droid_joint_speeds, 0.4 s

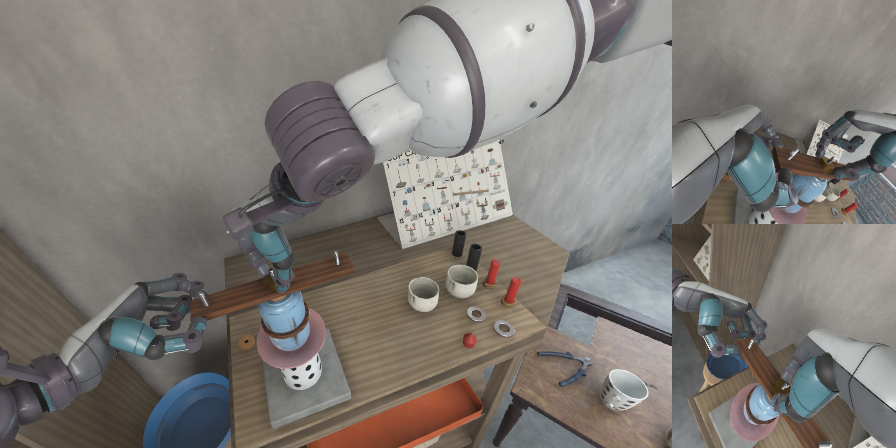R joints 121 27 -108 105 66 -61 77, 718 60 325, -2 4 -100, 98 20 -1, 13, tips 23 35 152, 23 82 155, 9 56 78. L joints 47 31 -11 88 94 -70 22, 749 164 290, -25 -89 -37, -96 27 0, 20, tips 25 -30 133, 26 -85 135, 9 -56 79. Torso joints 533. Camera 374 142 652, 69 -41 -59, -57 -81 -10

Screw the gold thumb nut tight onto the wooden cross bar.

[0.03, -0.35, -0.02, -0.21, 0.21, -0.89, 1.30, 1.00, 0.000, 0.000, 0.000, 0.000, 0.000, 0.000, 0.000, 0.000, 0.000, 0.00, 0.00, 0.00, 0.00, 0.00, 0.00, 0.00, 0.97, 0.000, 0.000, 0.000, 0.000, 0.000, 0.000, 0.000, 0.000, 0.000, 0.002]
